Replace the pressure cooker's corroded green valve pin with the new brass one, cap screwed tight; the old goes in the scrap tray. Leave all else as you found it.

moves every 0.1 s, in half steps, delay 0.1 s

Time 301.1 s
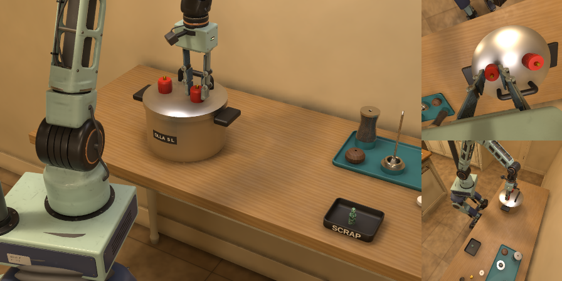C533 R493683594500600500421500561036e444580530

R501500502500612500500
R503500501499616498500
R503500501499614498500
R503500501499616498500
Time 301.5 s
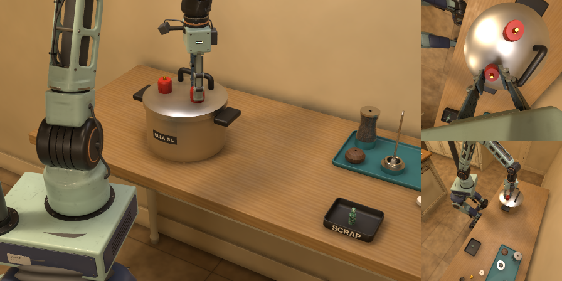C533 R493683595499600500493500600036e441580532

R503500501499612498500
R502500499497614499500e480504517
R502500499497614499500
R502500499497616499500
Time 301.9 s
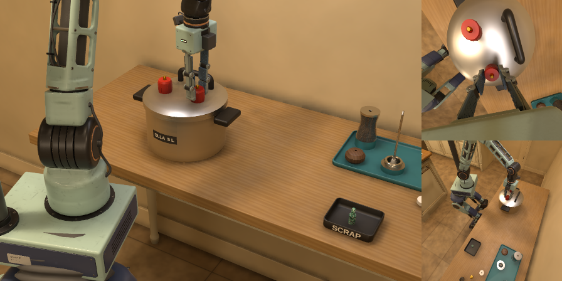C533 R493683595500600501570500571036e438581534

R502500499497614499500
R502500499497614499500
R502500499498612501500
R501500497500594500500
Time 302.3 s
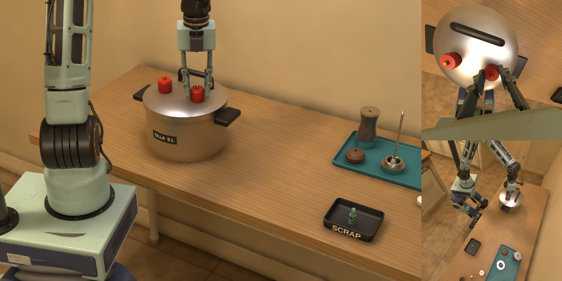C533 R493684595500600500600500494036e434582538

R501498497500572500500
R501498497500552500500
R499498498498536501500
R500498500500524500500
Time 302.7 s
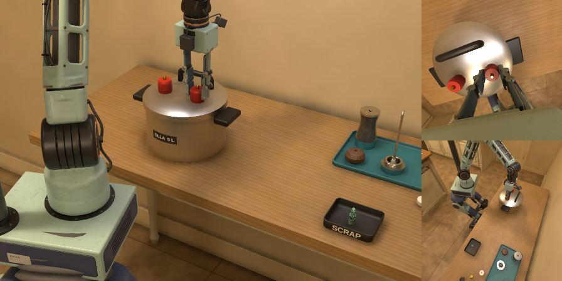C533 R493684595500600500581500441037e431583540

R501498502500514500500e490506511
hold
hold
hold
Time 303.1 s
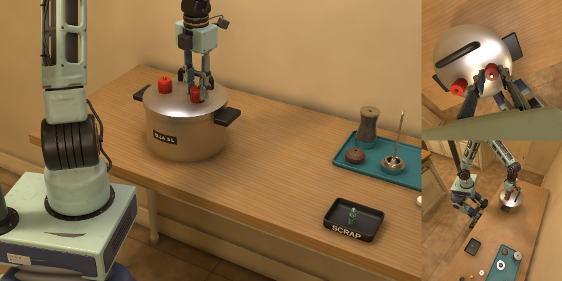C533 R493684594500600500574500433036e430584542

R503498501500504500513
hold
hold
hold
